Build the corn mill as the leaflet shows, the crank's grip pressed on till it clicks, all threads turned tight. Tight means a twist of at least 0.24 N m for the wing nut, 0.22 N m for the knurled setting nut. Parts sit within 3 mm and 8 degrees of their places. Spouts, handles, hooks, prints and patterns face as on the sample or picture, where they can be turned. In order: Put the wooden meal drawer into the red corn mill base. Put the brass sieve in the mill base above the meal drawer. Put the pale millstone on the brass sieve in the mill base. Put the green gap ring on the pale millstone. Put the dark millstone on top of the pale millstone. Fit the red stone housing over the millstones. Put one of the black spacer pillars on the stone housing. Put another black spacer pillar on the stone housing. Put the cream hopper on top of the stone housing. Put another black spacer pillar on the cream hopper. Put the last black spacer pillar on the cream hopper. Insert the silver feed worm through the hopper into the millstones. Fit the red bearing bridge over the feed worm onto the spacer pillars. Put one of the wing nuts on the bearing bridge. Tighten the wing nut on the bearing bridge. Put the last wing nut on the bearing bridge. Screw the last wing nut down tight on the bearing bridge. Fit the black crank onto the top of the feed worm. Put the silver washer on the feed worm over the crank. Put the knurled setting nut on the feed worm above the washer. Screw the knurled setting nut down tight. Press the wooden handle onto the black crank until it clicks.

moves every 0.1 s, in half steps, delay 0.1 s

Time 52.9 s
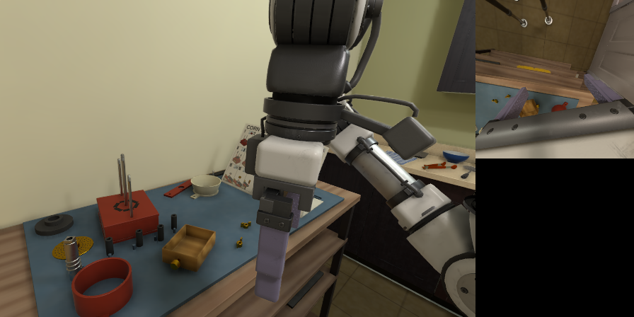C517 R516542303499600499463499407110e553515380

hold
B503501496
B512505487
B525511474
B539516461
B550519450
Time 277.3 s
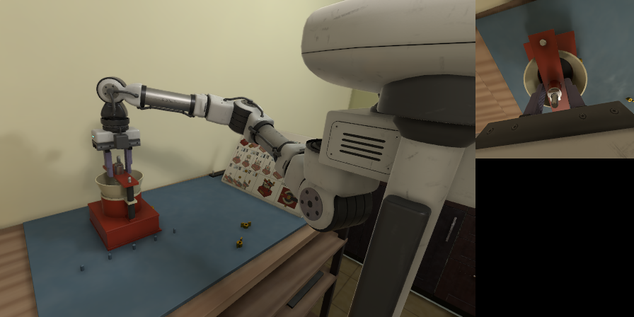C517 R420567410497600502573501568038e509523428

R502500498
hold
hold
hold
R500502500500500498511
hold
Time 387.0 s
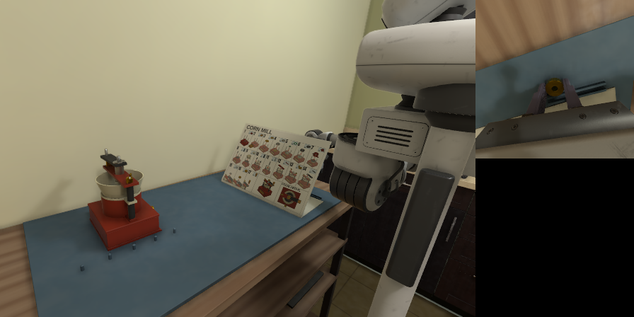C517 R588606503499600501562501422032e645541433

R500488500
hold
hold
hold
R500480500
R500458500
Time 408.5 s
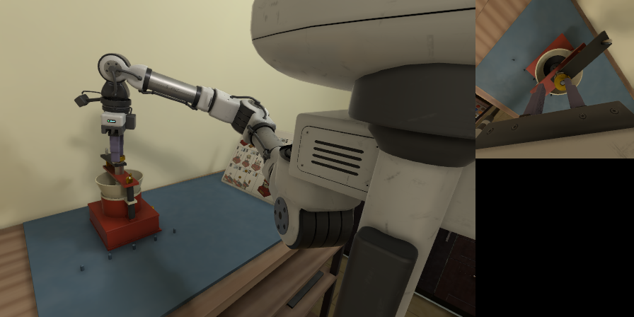C517 R422553405490599506470492595038e512523421

R484506484498462498500
R476506496498462500500e484502496
R480506512498462500500e496492496
R490506524498462500500e504496500
R504506530498462500500
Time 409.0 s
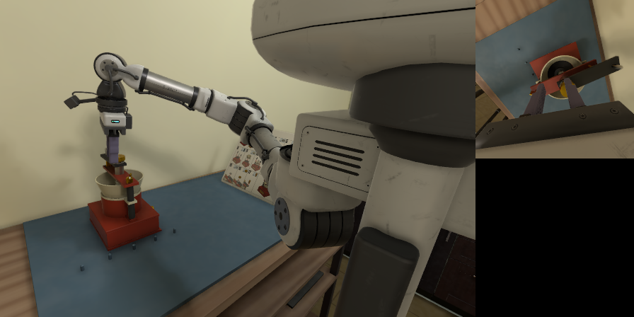C517 R419553404490599502441492580038e509522420

R518508528500464500500
R530508520500464500500
R536506508500464500500
R532506494500462500500e530498506
R524506484500462498500e524484500
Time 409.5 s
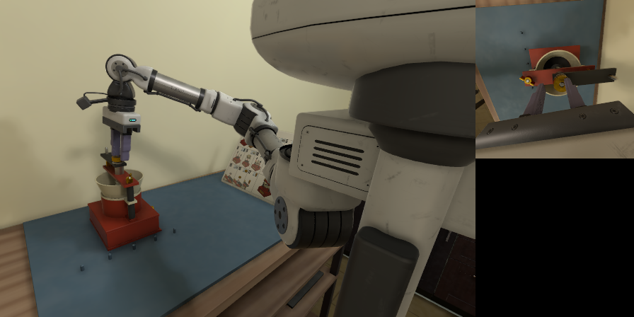C517 R424553408488599499418491557038e516524423

R508506478498464498500e506490498
R494506478498464498500e488500498
R482506488498462498500
R476506500500464498500
R482502504500476498500
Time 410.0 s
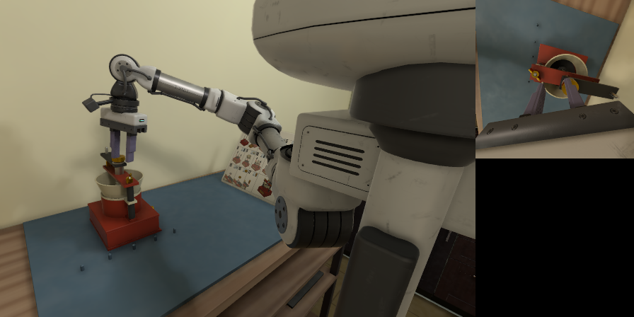C517 R425553404490599496404492528037e514524422

R488498506500490498500
R488498522504500490500
R484500540510502484500
R486510532508500486500
R494520514504500494500
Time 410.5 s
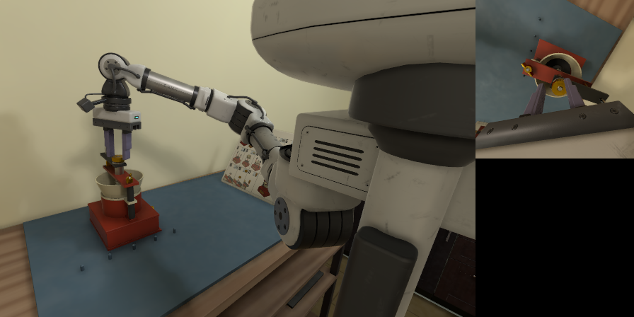C517 R421553410498600499402498521038e507521419

R500520504
R500510500
hold
hold
hold
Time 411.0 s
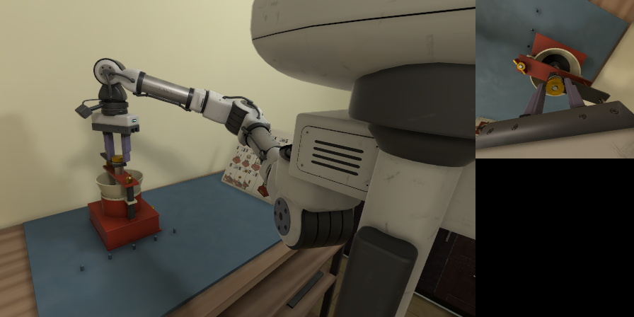C517 R420556410499600500402499521038e507523420

hold
R500500500500500500462
hold
hold
hold
hold
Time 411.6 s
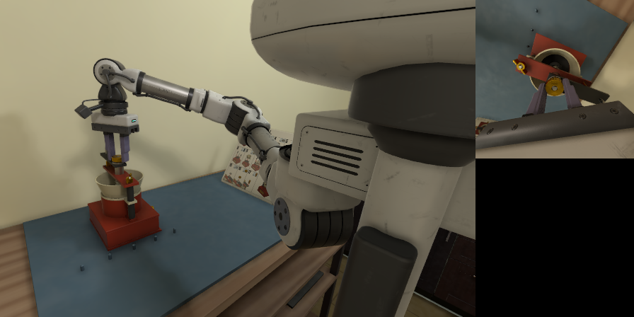C517 R420556411499600500402499521032e507523420

hold
R502500500500520500500
R500500500500556500500
R500500500500590500500
R502500500500610500500
R502500498500618500500
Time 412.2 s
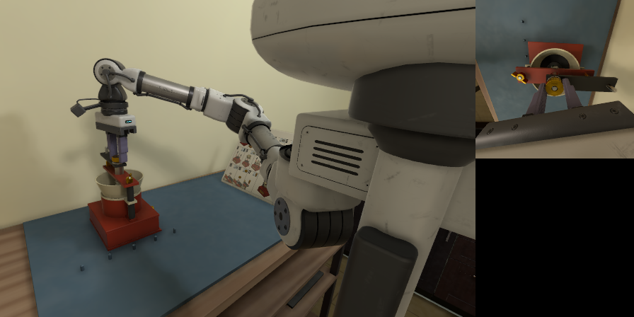C517 R420556410499600500427499568032e508520419

R502500498500622500500
R502500498500624500500
R502500498500624500500
R500500496500622500500
R500500496500622500500e504482492
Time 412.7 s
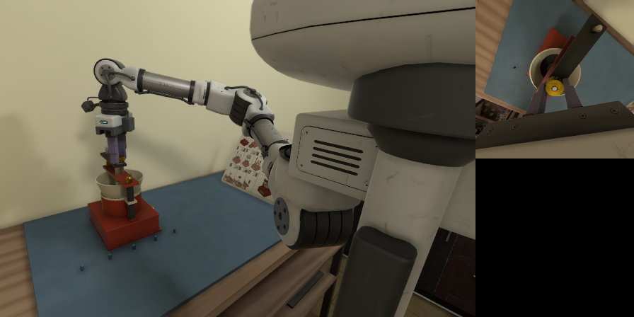C517 R420556410499600500523500597032e510513417

R500500496500624500500e500498498
R500500496500624500500
R500500496500608500500e500494498
R500500500500490500500e500502500
Re500506502
